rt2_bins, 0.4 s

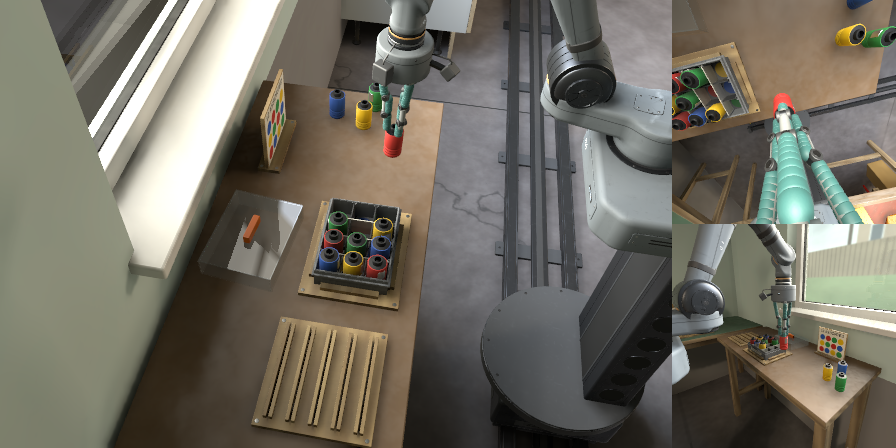R 523 -21 179, 1 0 -100, 50 -87 1, 17. Base. Camera 473 953 1046, 11 -63 -77, -98 -18 1

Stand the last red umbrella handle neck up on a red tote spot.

0 144 201 128 128 128 128 236 128 128 128
